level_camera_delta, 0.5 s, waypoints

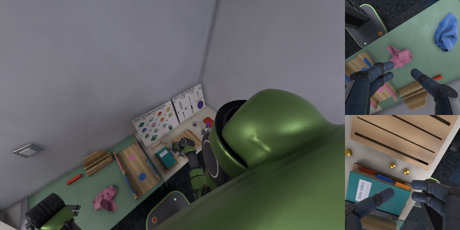R 41 963 383, 0 100 -2, 91 0 -41, 28, tips 0 -23 130, 12 22 131, -12 22 131. L -498 730 -1, 0 100 0, -100 0 -7, 32, tips 0 25 145, 12 -24 147, -12 -24 147. Base. Head -39 50. Camera 1814, 0 77 64, 100 0 0

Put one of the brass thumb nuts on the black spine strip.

R515546500502550500499t500500499i500500500m500500499 L500500500500500500501t500500500i500500500m500500500 B500500500
